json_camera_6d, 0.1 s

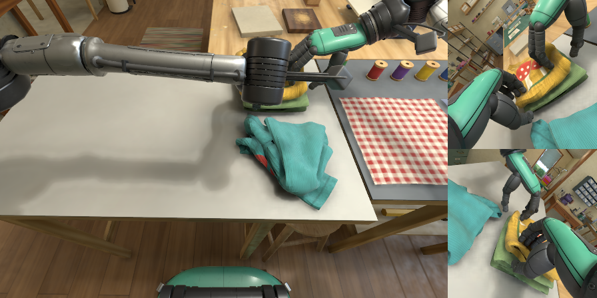R 185 -157 482, -26 53 81, -96 -17 -20, 39, tips 15 20 124, 21 73 125, 4 74 125, -13 74 122, -28 75 109. L 71 -123 461, 1 33 94, -6 94 -33, 38, tips 15 -20 124, 21 -74 126, 4 -73 125, -13 -73 121, -28 -76 110. Base. Head 0 46. Camera 1240, 0 -56 -83
{"right": {"position": [0.185, -0.157, 0.482], "rotation": [-0.030, 0.830, -0.557, -0.964, -0.171, -0.203], "gripper": 0.039, "thumb": [0.015, 0.020, 0.124], "index": [0.021, 0.073, 0.125], "middle": [0.004, 0.074, 0.125], "ring": [-0.013, 0.074, 0.122], "little": [-0.028, 0.075, 0.109]}, "left": {"position": [0.071, -0.123, 0.461], "rotation": [0.998, 0.050, -0.028, -0.056, 0.944, -0.326], "gripper": 0.038, "thumb": [0.015, -0.020, 0.124], "index": [0.021, -0.074, 0.126], "middle": [0.004, -0.073, 0.125], "ring": [-0.013, -0.073, 0.121], "little": [-0.028, -0.076, 0.110]}, "base": [0.000, 0.000, 0.000], "head": [-0.001, 0.801]}

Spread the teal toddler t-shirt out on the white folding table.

{"right": {"position": [0.188, -0.157, 0.481], "rotation": [-0.029, 0.830, -0.557, -0.971, -0.156, -0.182], "gripper": 0.038, "thumb": [0.015, 0.019, 0.124], "index": [0.021, 0.073, 0.125], "middle": [0.004, 0.074, 0.126], "ring": [-0.013, 0.074, 0.122], "little": [-0.028, 0.075, 0.109]}, "left": {"position": [0.071, -0.121, 0.459], "rotation": [0.998, 0.054, -0.023, -0.058, 0.934, -0.353], "gripper": 0.038, "thumb": [0.015, -0.020, 0.124], "index": [0.021, -0.073, 0.125], "middle": [0.004, -0.074, 0.125], "ring": [-0.013, -0.074, 0.121], "little": [-0.028, -0.076, 0.110]}, "base": [0.000, 0.000, 0.000], "head": [-0.001, 0.801]}
